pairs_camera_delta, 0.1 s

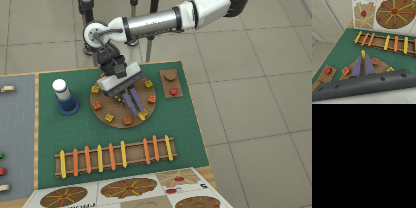R -55 14 692, 40 84 37, -77 53 -37, 9. Camera 694, 12 -43 -90

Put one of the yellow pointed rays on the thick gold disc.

position x=-2 y=-18 z=+19 rotation rx=+1.3 ry=-2.8 rz=-6.3 grip=-3
